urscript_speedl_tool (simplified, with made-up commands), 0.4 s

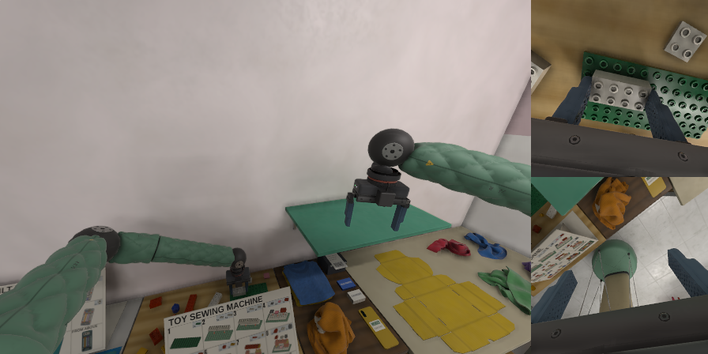R 289 292 409, 0 100 0, 99 0 -17, 110. L -133 844 627, 0 100 0, 98 0 20, 62. Base. Camera 874, 0 36 93, 100 0 0

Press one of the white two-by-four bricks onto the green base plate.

right: speedl(in_tool([-0.001, 0.001, 0.000, 0.00, 0.00, 0.00]), a=5)
right: rq_move(0)
left: speedl(in_tool([-0.003, 0.001, 0.025, 0.00, 0.00, 0.00]), a=5)
left: rq_move(139)
set_base([0.000, 0.000, 0.000])
